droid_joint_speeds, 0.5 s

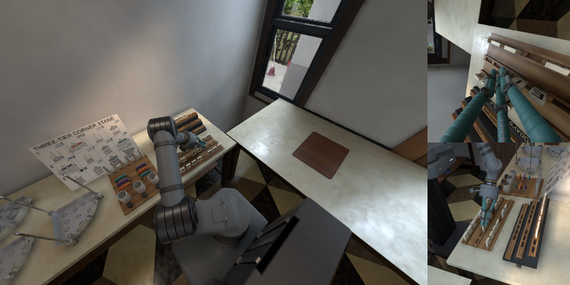R joints -57 82 64 85 -88 46 -30, 521 -243 60, -3 -67 -74, -86 40 -33, 11. Torso joints 773. Base. Camera -1 118 823, 49 -42 -76, -65 -76 0

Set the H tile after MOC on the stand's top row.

[0.04, -0.04, -0.14, 0.06, 0.08, 0.01, -0.10, 0.94, 0.000, 0.000, 0.000, 0.000]
